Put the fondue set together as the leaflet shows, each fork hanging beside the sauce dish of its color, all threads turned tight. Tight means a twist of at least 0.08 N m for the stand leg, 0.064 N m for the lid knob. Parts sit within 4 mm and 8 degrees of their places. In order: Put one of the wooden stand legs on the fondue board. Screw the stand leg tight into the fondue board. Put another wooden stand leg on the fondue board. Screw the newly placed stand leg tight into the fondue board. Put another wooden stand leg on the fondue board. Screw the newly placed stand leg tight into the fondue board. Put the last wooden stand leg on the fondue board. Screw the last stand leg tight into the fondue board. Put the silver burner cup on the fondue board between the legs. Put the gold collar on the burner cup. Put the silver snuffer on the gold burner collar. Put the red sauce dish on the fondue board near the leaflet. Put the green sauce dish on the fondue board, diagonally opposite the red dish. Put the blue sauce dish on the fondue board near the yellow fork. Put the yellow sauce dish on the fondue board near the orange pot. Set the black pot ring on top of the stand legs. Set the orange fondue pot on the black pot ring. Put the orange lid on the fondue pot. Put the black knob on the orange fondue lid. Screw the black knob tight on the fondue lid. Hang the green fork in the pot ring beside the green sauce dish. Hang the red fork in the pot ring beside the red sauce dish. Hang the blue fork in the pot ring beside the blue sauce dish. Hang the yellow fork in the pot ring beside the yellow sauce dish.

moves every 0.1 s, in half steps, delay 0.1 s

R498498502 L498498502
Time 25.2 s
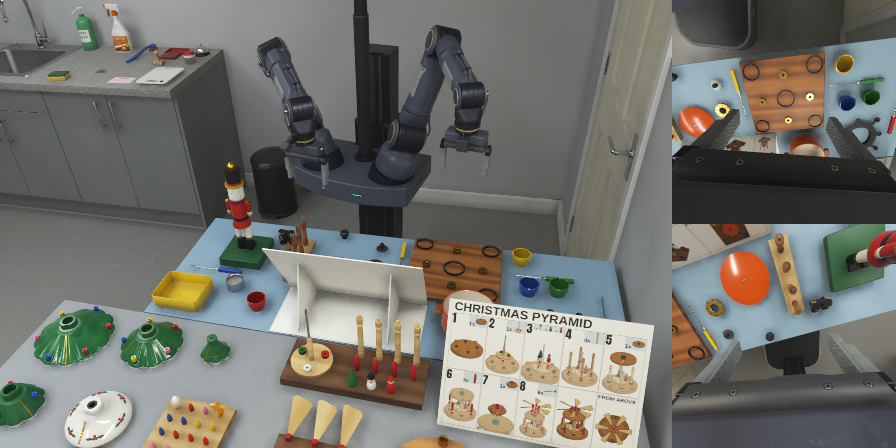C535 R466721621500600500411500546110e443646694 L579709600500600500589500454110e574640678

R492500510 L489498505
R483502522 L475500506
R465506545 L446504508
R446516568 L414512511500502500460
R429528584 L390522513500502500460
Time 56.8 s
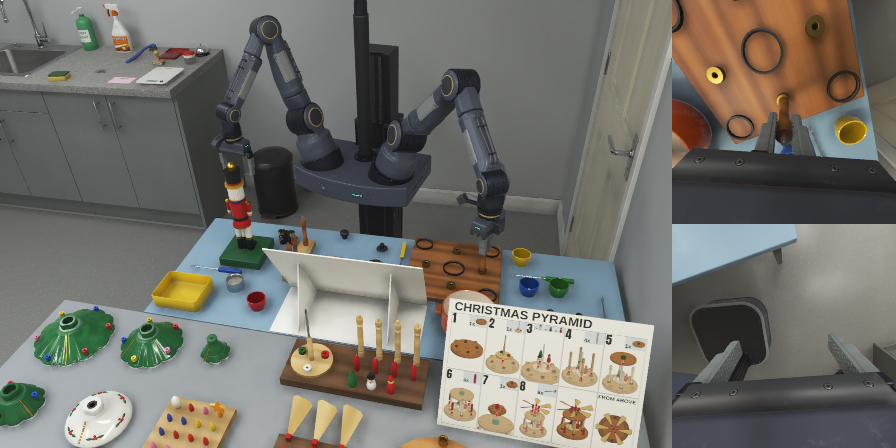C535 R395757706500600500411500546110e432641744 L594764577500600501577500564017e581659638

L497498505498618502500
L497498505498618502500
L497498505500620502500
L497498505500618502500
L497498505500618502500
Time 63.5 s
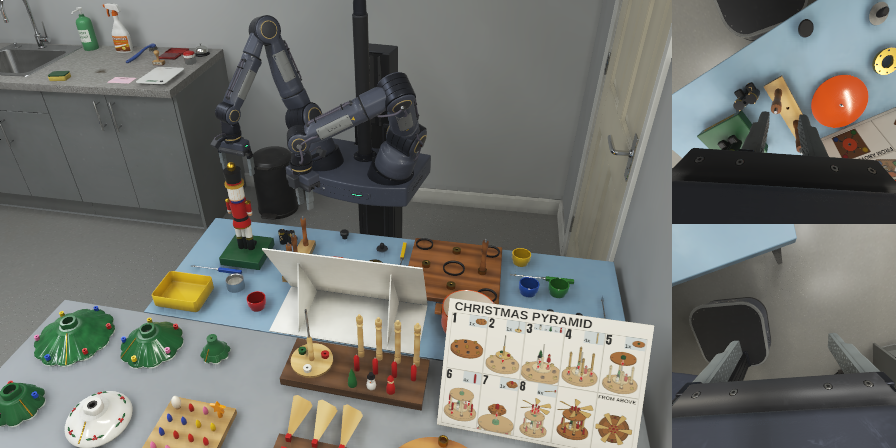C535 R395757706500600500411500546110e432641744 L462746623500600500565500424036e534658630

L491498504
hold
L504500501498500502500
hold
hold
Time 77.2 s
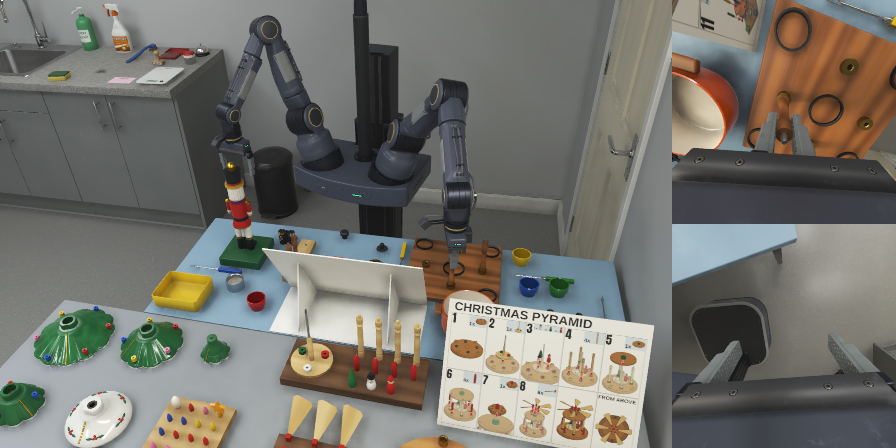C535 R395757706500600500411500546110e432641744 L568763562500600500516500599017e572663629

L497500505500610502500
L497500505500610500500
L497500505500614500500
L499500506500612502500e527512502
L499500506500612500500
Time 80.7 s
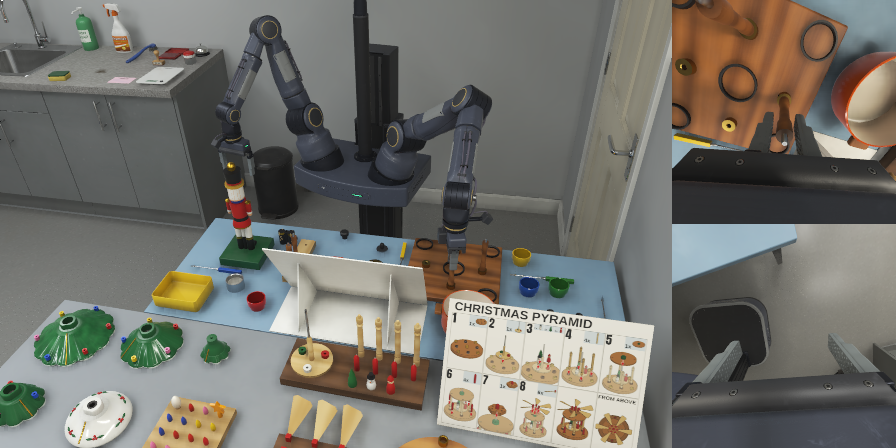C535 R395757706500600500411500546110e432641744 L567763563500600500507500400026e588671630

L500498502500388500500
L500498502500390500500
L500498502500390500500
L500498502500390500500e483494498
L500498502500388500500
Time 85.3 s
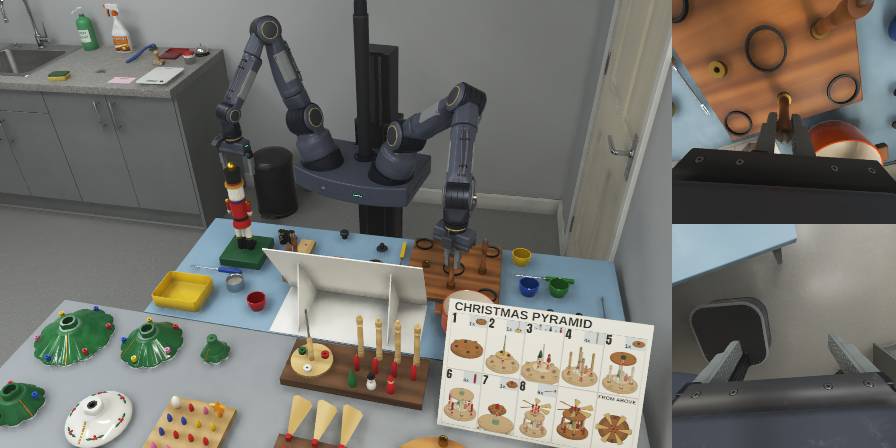C535 R395757706500600500411500546110e432641744 L567764562500600500569500427017e584668630

L501500504500612500500
L501500504500612500500e523518501
L501500504500614500500
L501500504500610500500
L501500504500612500500
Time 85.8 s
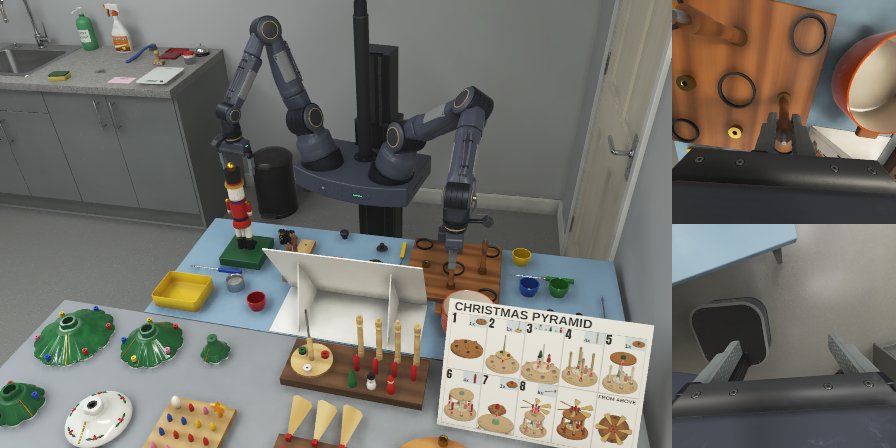C535 R395757706500600500411500546110e432641744 L567764562500600500471500404017e589672630

L501500504500612500500
L500500502500614500500e522522499
L500500502500612500500
L500500502500612500500
L500500502500604500510
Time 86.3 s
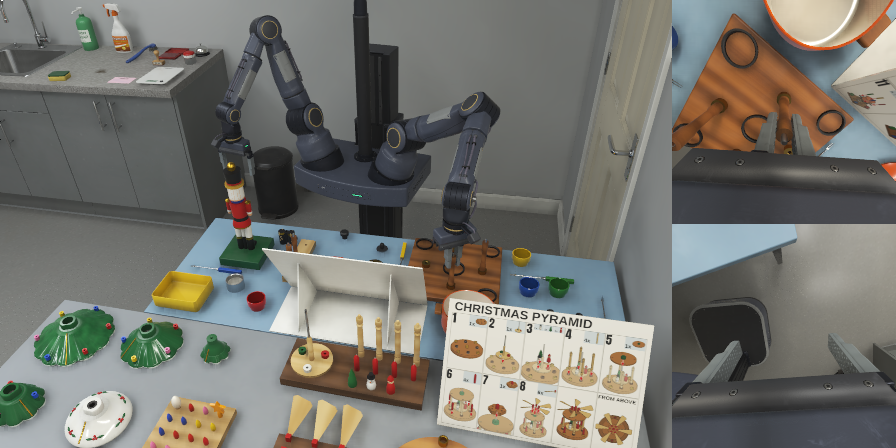C535 R395757706500600500411500546110e432641744 L568764563500600500402500480017e595677631

L500500502500562500509
L500500502500522500500
hold
L500498502500500500500
hold
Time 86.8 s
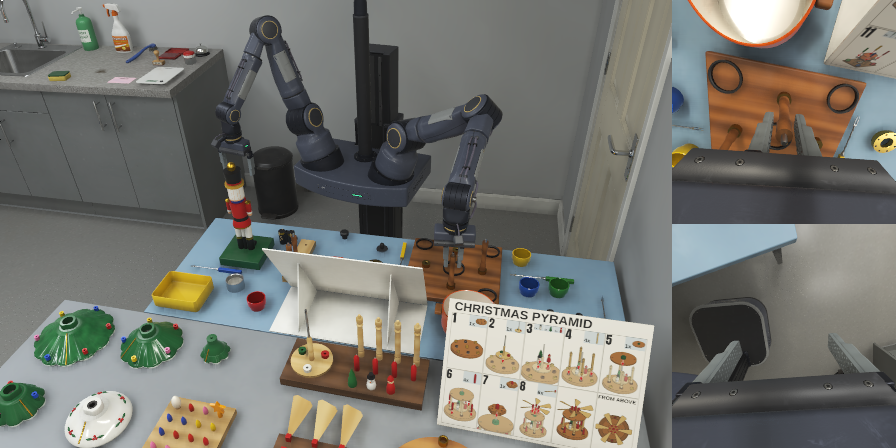C535 R395757706500600500411500546110e432641744 L568764563500600500402500518026e596679630

L498498502498492500500
L498498502500452500500e498496500
L500498502500412500500
L500498500500392500500
L500498502500388500500
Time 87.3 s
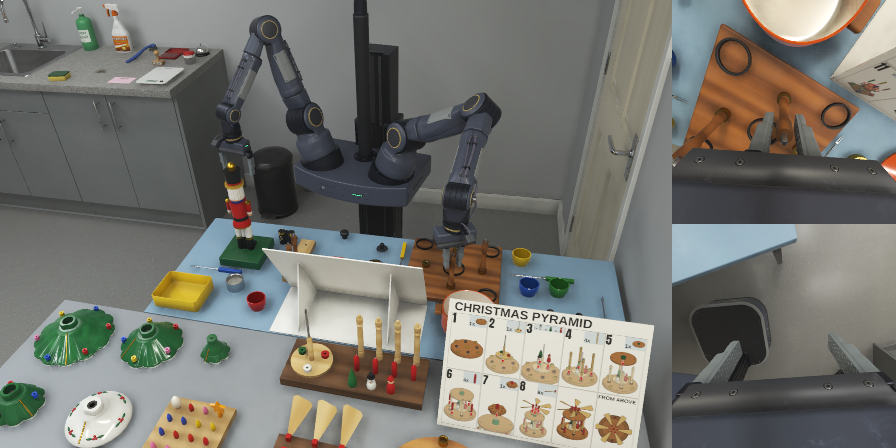C535 R395757706500600500411500546110e432641744 L568764563500600500403500474026e595677630

L500496502500386500500
L498498502500386500500e484486500
L500498502500388500500
L500498502500388500500
L500498502500390500500
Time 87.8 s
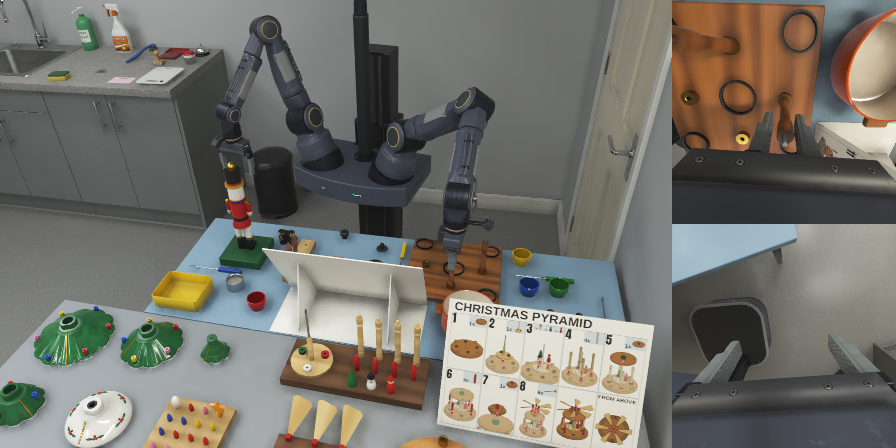C535 R395757706500600500411500546110e432641744 L568764563500600500476500403026e590673630

L500498502500388500500
L498498502500386500500e483488498
L498498502500388500500
L500498502500388500500
L500498500500390500500
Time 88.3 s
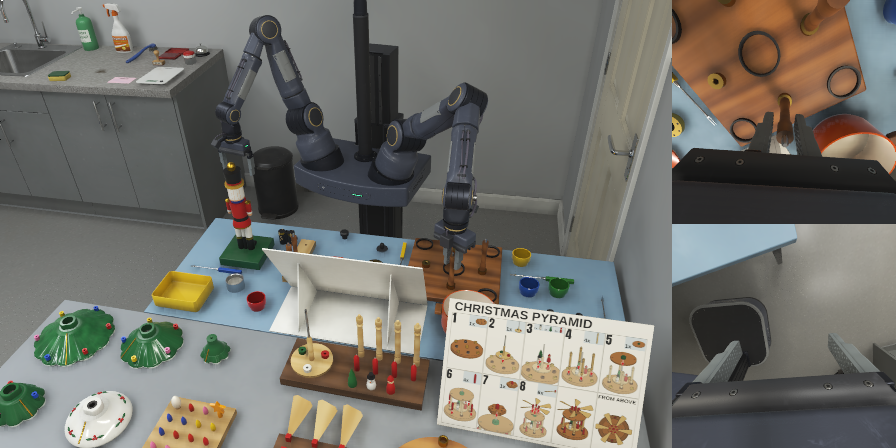C535 R395757706500600500411500546110e432641744 L568764563500600500573500432026e585669630

L500498502500390500500
L500498502500390500500
L500498502500390500500e483494498
L500498502500388500500
L500498502500388500500
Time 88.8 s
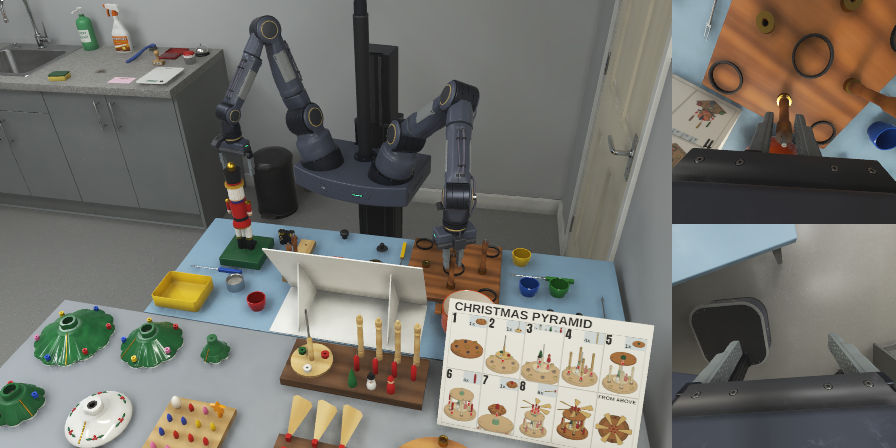C535 R395757706500600500411500546110e432641744 L568764563500600500595500530026e579665630

L500498502500390500500
L500498502500390500500
L500498502500388500500
L500498500500390500500e483496496
L500498502500388500500
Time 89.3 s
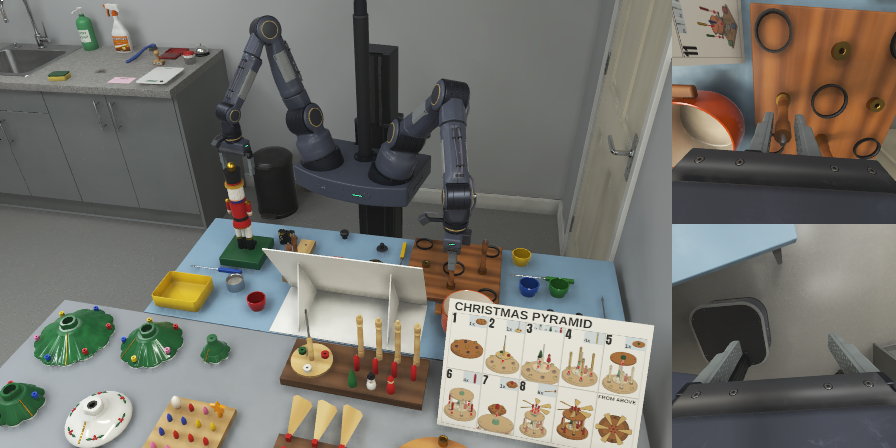C535 R395757706500600500411500546110e432641744 L568764563500600500531500595026e572663629

L500498502500388500500
L498498502500388500500
L500498502500388500500
L500498502500390500500
L500498502500390500500e479498497
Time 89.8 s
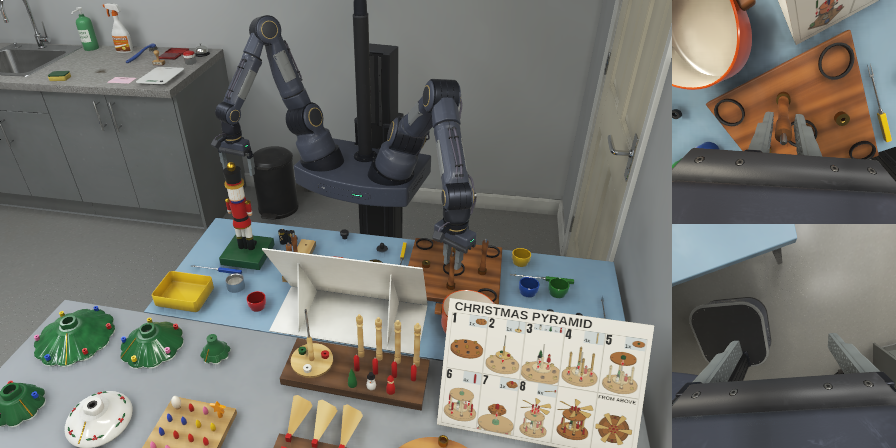C535 R395757706500600500411500546110e432641744 L568764563500600501432499573026e566662628

L500498502500396500474
L500500502500436498500
hold
L500498502500498500500
L500498502
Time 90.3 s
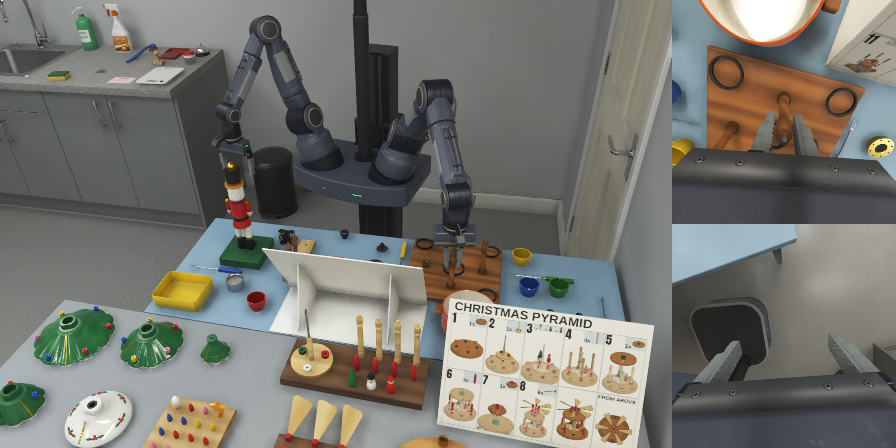C535 R395757706500600500411500546110e432641744 L568764563500600500401500511018e561661627

hold
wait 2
L500498502500550500500
L500498502500598500500
L500498502500612502500
L498498502500616502500
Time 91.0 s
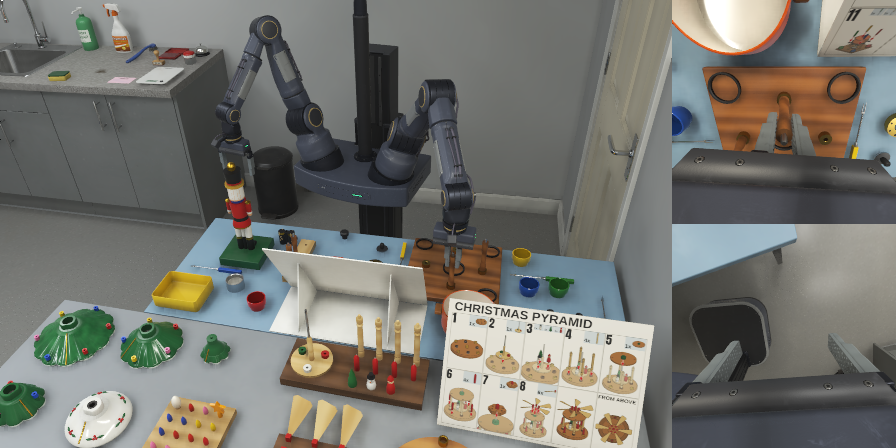C535 R395757706500600500411500546110e432641744 L568764563500600500411500546017e563661627

L498498502500618500500e534506505
L498498502500616502500
L498498502500618502500
L498498502500616502500
L499498504500618502500
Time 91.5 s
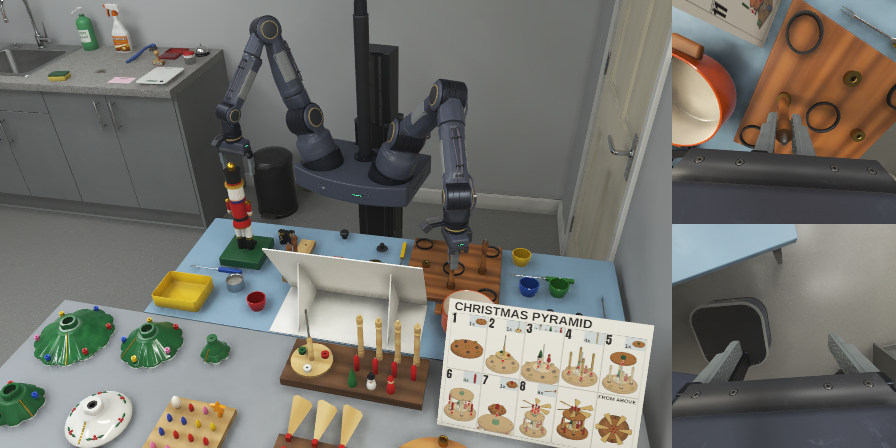C535 R395757706500600500411500546110e432641744 L568764562500600500500500600017e571663628

L499498504500616502500
L499498504500616500500
L499498504500616500500
L499498504500618500500e529514502
L499498504500618500500
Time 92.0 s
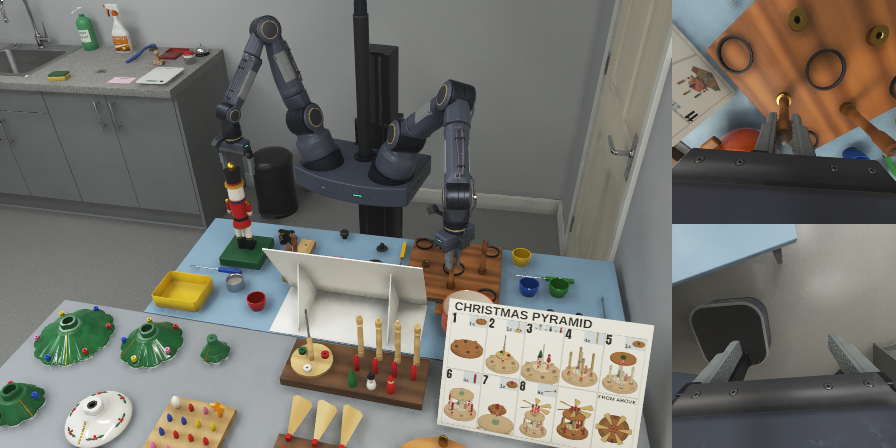C535 R395757706500600500411500546110e432641744 L568764562500600500589500545017e577665629

L499498504500618500500
L501498504500618500500
L501498504500616500500
L501498504500616500500
L501498504500616500500
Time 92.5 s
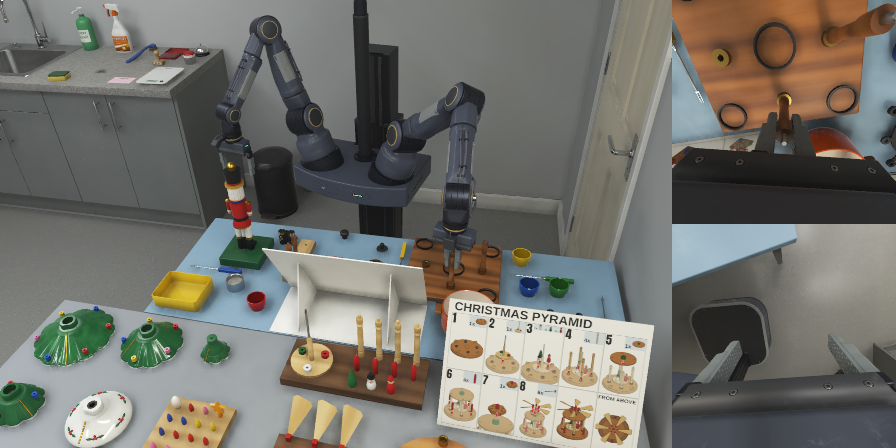C535 R395757706500600500411500546110e432641744 L567764562500600500580500440017e584668630

L501498504500616500500e527518502
L501498504500618500500
L503498503500618500500
L501498504500616500500
L503498503500614500500
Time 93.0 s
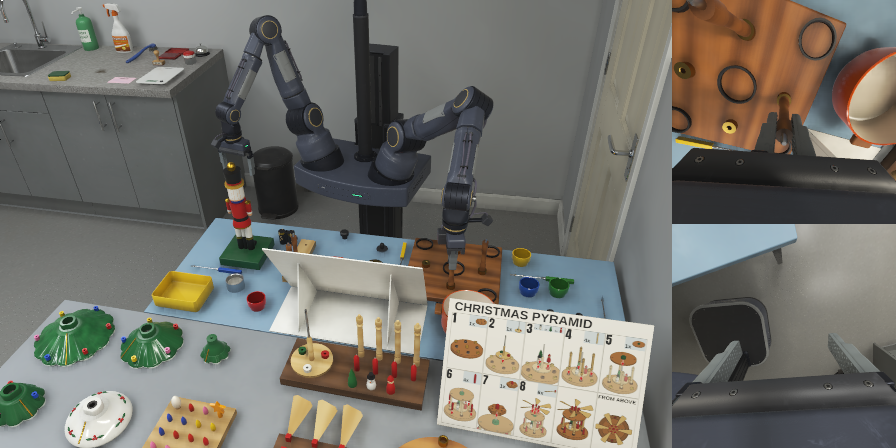C535 R395757706500600500411500546110e432641744 L567764562500600500483500402017e590672630

L502498502500594500500
L500498502500576500500e516516500
L500498502500562500500
L500498502500554500500
L500498502500548500500
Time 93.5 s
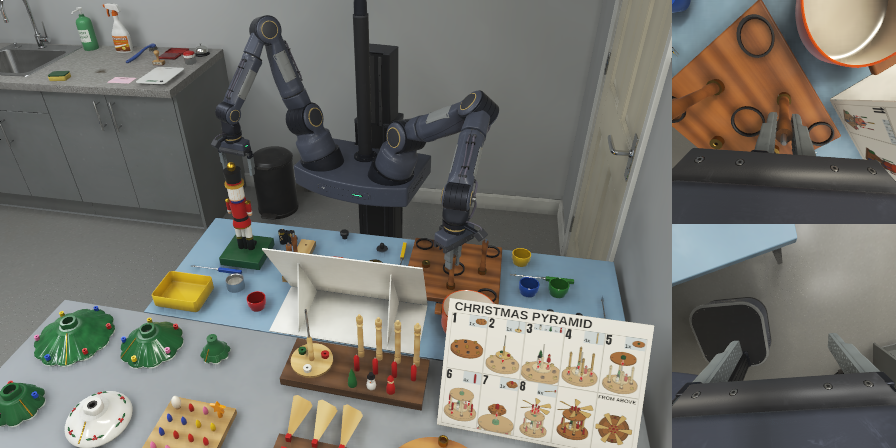C535 R395757706500600500411500546110e432641744 L567764563500600500415500447017e594676630

L500498502500542500500
L500498502500536500500
L500498502500532500500
L500498502500530500500
L500498502500528500500
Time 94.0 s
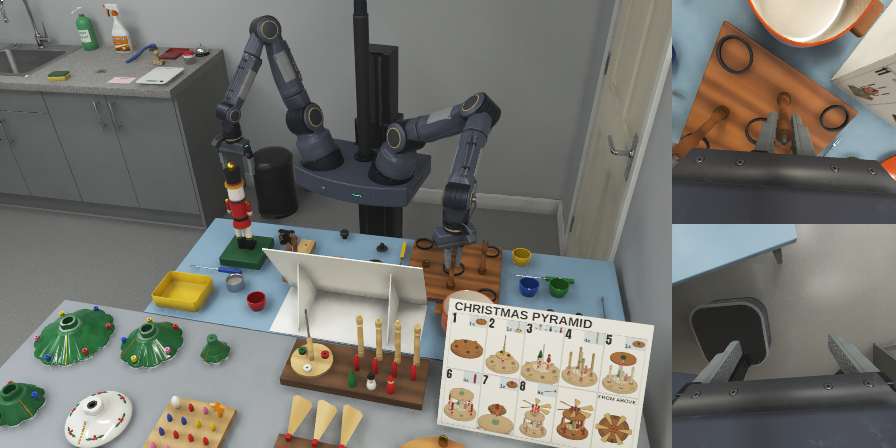C535 R395757706500600500411500546110e432641744 L568764563500600500402500483017e595677630

L500498502500524500500
L500498502500522500500
L500498502500522500500
L500498502500522500500
L500498502500522500500
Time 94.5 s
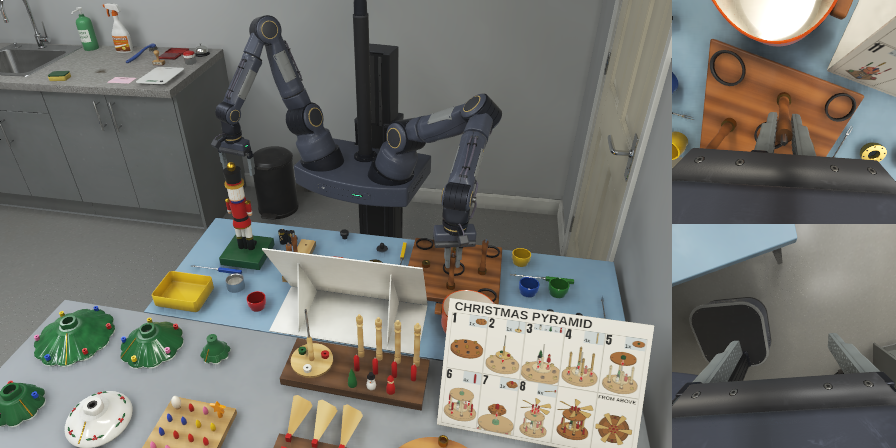C535 R395757706500600500411500546110e432641744 L568764563500600500400500505017e596678630

L500498502500520500500
L500498502500516500500
L500498502500514500500
L500498502500510500500
hold
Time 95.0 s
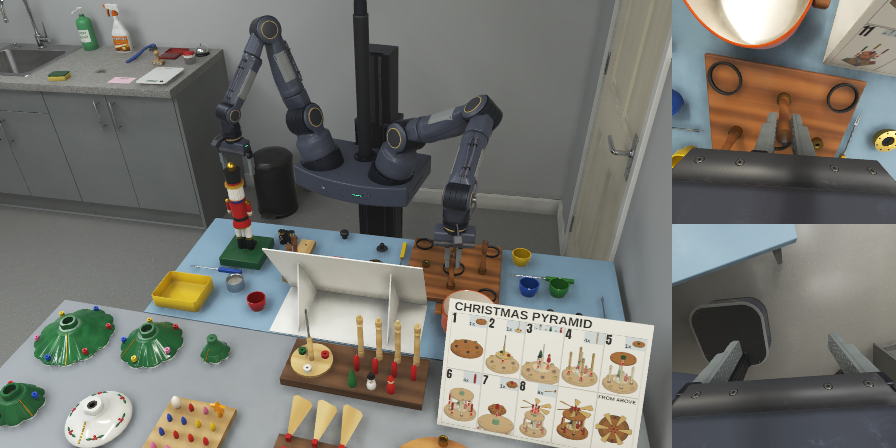C535 R395757706500600500411500546110e432641744 L568764562500600500402500521017e596679630

hold
hold
hold
L501498504
hold
hold
L501498504500502500516
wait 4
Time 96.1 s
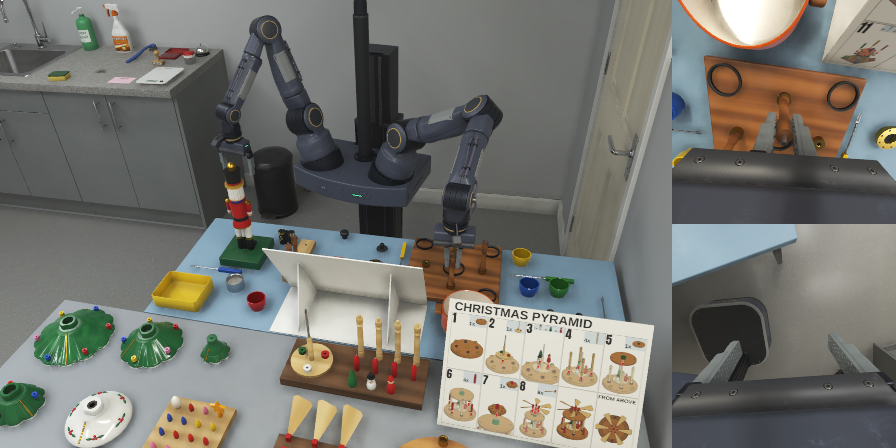C535 R395757706500600500411500546110e432641744 L568764563500600500403500523027e597679630

hold
L500492502500492500500e504502501
L500480502500482500500
L500462502498462500500
L498442502500442500500
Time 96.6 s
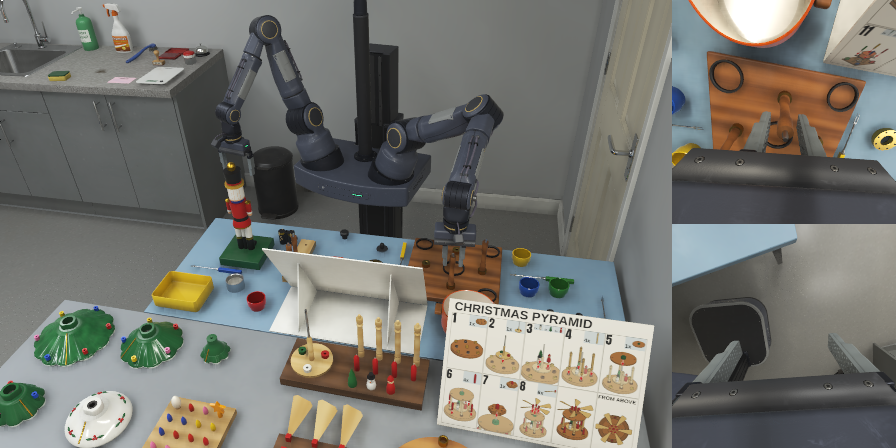C535 R395757706500600500411500546110e432641744 L568762563500600500401500517033e597678631

L497432503500434500500
L493438504500442500500
L476452510500448500500
L445462519500444500500
L416470529500432500503
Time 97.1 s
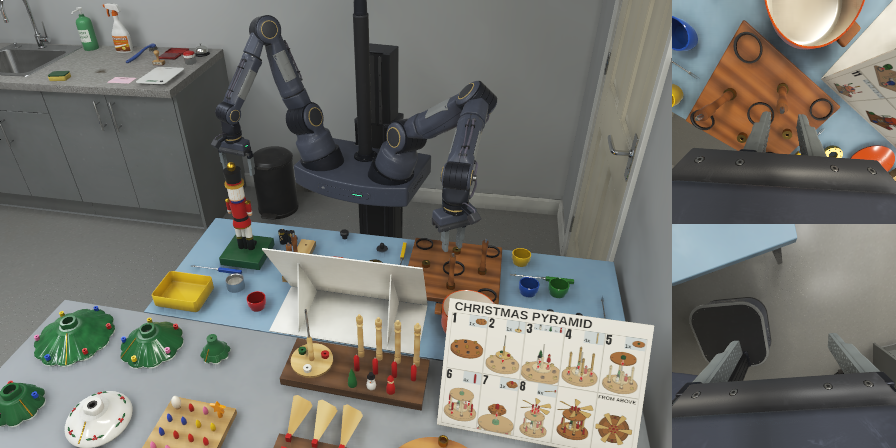C535 R395757706500600500411500546110e432641744 L565747563500600500407500464033e592669635

L396478538500420500500e460470503
L384484541500412500500e456476496
L376490542500406500500e451480491
L380496541500408500500
L379500544500408502500
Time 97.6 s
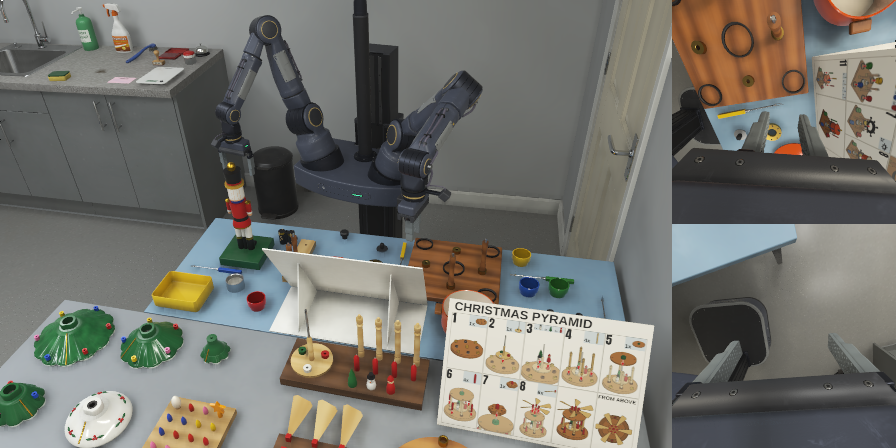C535 R395757706500600500411500546110e432641744 L537742573500600499458500409036e580661635

L377502544500406502500
L376502542500404500500
L380504541500406500500
L376504542500406502500
L380504541500406502500e422506481
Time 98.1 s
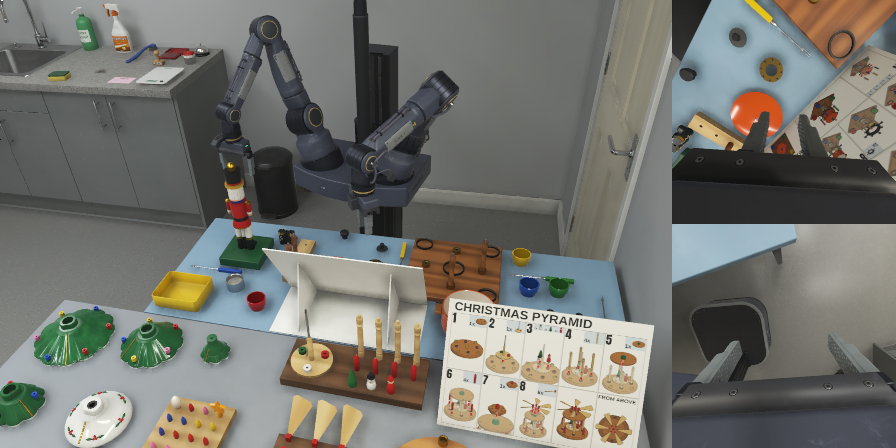C535 R395757706500600500411500546110e432641744 L503743584501600500542499409036e562659630

L380506541500406502500e414510484
L380508541500408500500e408510492
L378506542498406500500e401512498
L386504540498412502500
L403502534500424502500
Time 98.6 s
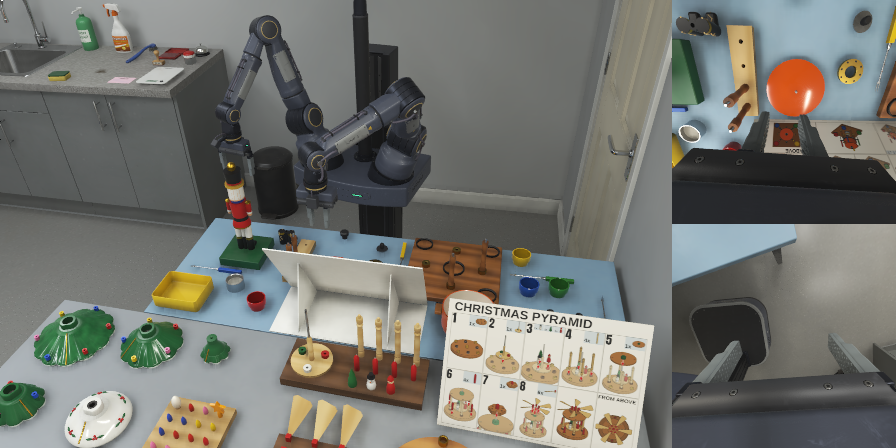C535 R395757706500600500411500546110e432641744 L470745596501600500597499475036e537661627

L426500527500440502500
L453500517498462500500
L474500510498478502500
L493500504500492502500
hold
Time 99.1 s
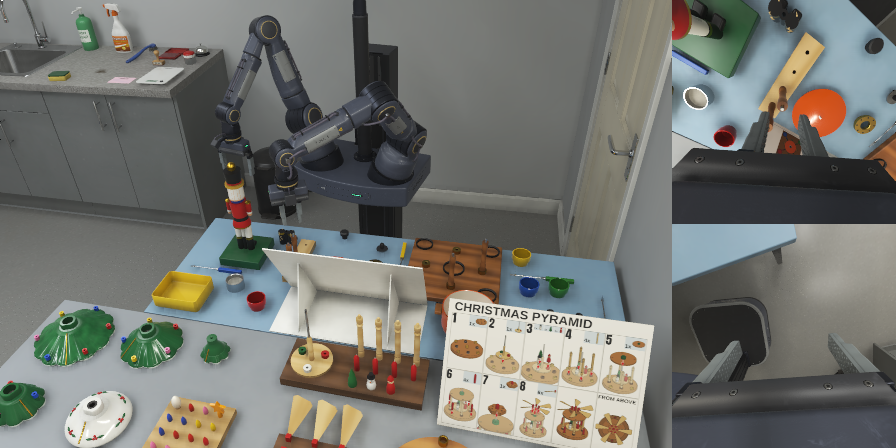C535 R395757706500600500411500546110e432641744 L452746602500600500597500523036e521664630

L502498502
hold
L502506500
L503518497
L503540497
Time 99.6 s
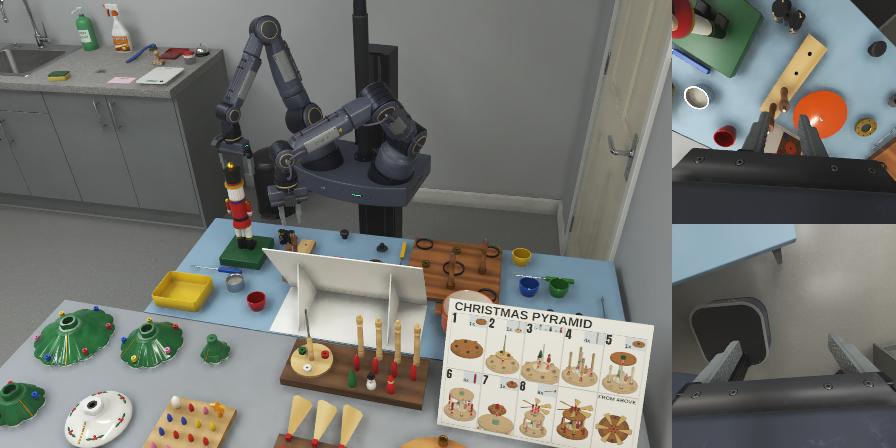C535 R395757706500600500411500546110e432641744 L451747602500600500597500524036e521664629

L503564497
L503572497
L504562499
L502548502
L502532502
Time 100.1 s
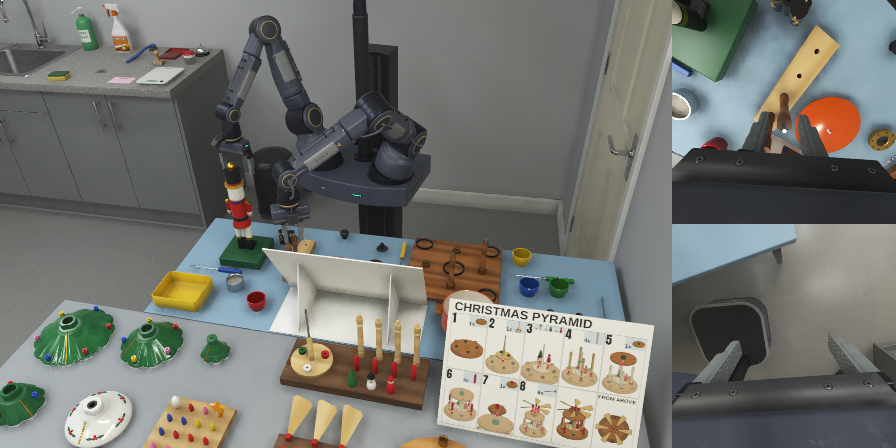C535 R395757706500600500411500546110e432641744 L452763601500600500597500524036e518669626

L502518502500500500464e498512490
L502506502e501508494
Le502504498
hold
hold
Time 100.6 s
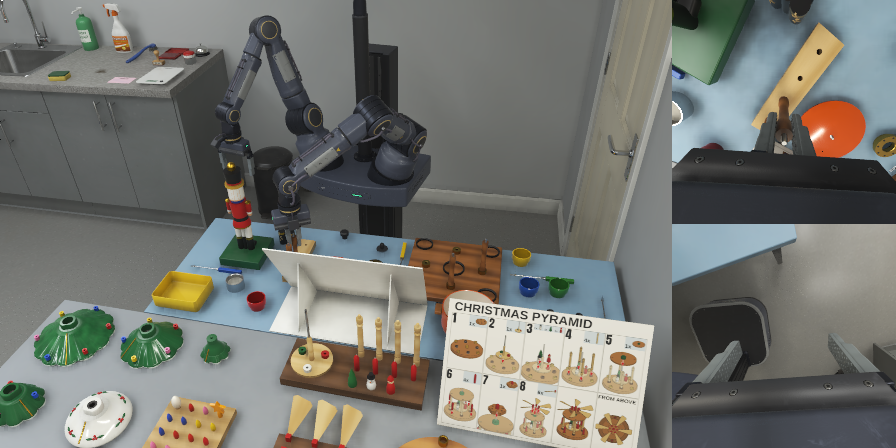C535 R395757706500600500411500546110e432641744 L452767601500600500597500524017e517672624

hold
L502492500
L502480502
L507468503500494500500
L515462503500486500500
L539460501500470500500
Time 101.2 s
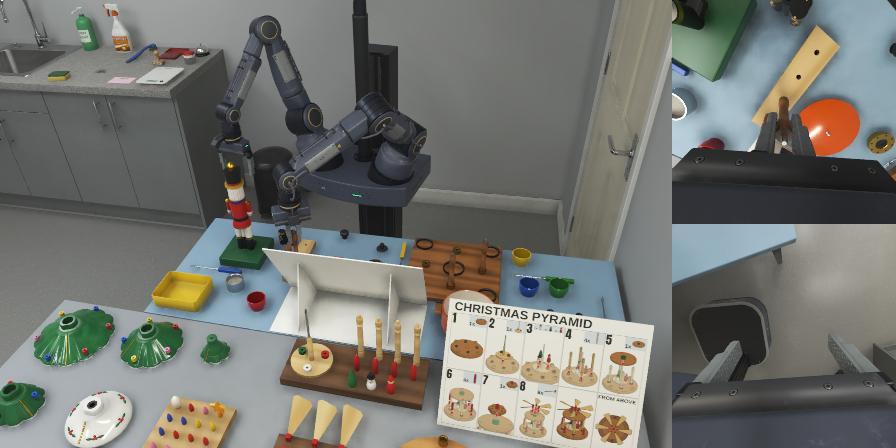C535 R395757706500600500411500546110e432641744 L452762601500600500596500527017e518670625

L572462502500448500500
L603466501500432500500
L622472503500424500500
L630478503500420500500
L634482505500416500500e583454543
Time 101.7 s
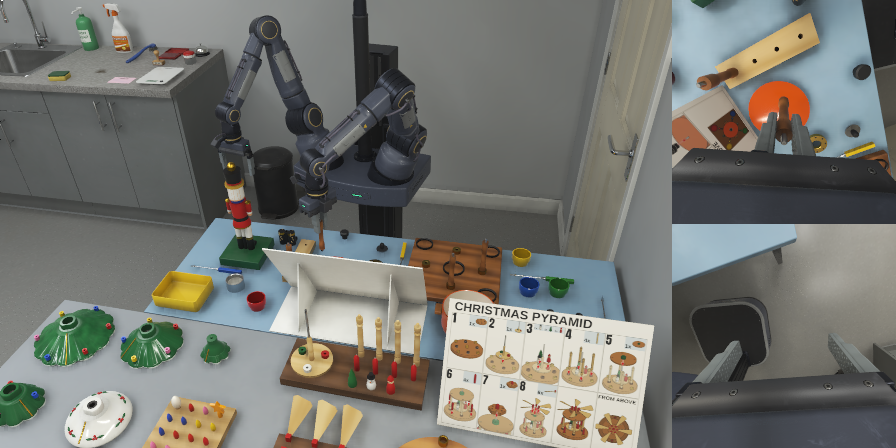C535 R395757706500600500411500546110e432641744 L477753601500600499567501575017e534656633

L634488505502416500500
L632490503502418500500
L630490503500418500500
L630492505500416498500
L634496505500416498500
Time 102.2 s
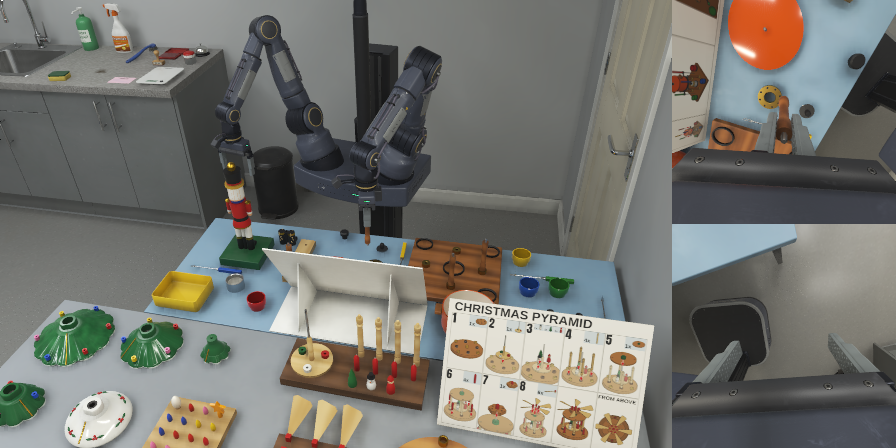C535 R395757706500600500411500546110e432641744 L513751602499600500493500600017e555646646

L634498503500418500500
L636498502500416500500
L634500505502416500500
L630504505502418498500
L630510503500418498500
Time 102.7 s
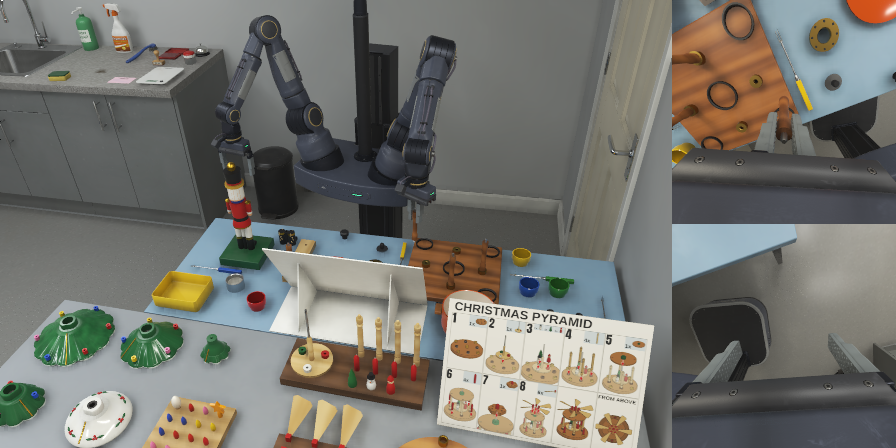C535 R395757706500600500411500546110e432641744 L549751603499600500423499564017e567642659

L624514503500422498500
L610520504500430498500
L585524503500444498500
L553522500500466500500
L527514502500482500500
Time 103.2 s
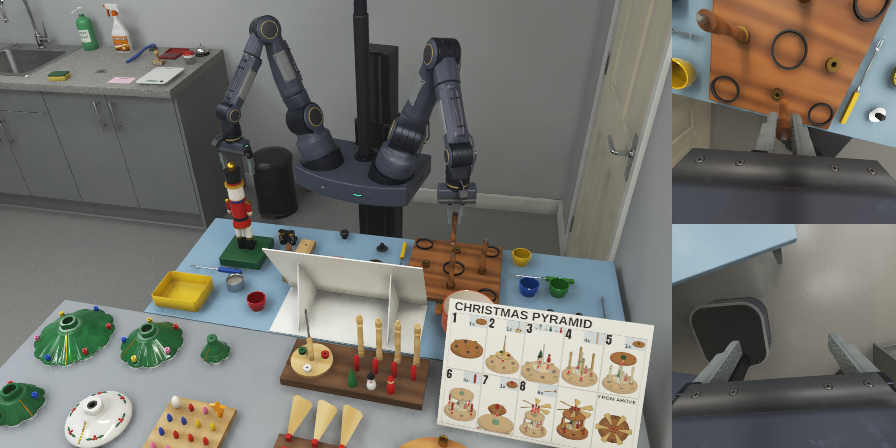C535 R395757706500600500411500546110e432641744 L577756603500600500400500506017e570643660

L509506502
hold
hold
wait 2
L498508502
L498520502
